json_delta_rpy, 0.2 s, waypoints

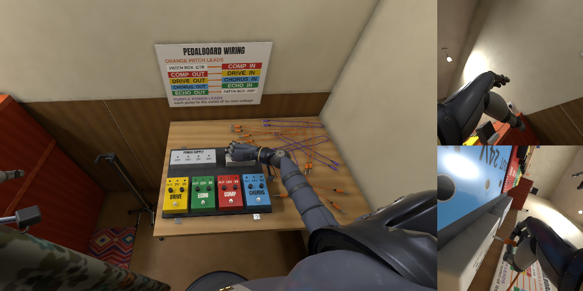R 579 -290 99, 93 0 -36, 1 100 4, 2, tips 18 35 105, 19 57 108, 7 45 63, -10 43 55, -22 42 51. L 520 285 436, 87 0 -50, -50 0 -87, 96, tips 15 12 123, 21 -106 124, 4 -106 125, -13 -107 122, -28 -104 102. Base. Head -23 51. Camera 120 -30 748, 58 -25 -77, -40 -92 0

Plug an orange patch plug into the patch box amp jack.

{"right": {"position": {"x": 0.0, "y": 0.1, "z": 3.4}, "rotation": {"roll": -0.1, "pitch": 0.1, "yaw": 0.0}, "grip": 0.00, "thumb": {"thumb_x": 3.0, "thumb_y": 19.9, "thumb_z": -10.9}, "index": {"index_x": 3.6, "index_y": -18.5, "index_z": -12.5}, "middle": {"middle_x": 0.0, "middle_y": 0.0, "middle_z": 0.1}, "ring": {"ring_x": 0.1, "ring_y": -0.3, "ring_z": 0.4}, "little": {"little_x": 0.5, "little_y": -0.1, "little_z": 0.1}}, "left": {"position": {"x": 0.5, "y": -0.2, "z": -0.3}}}
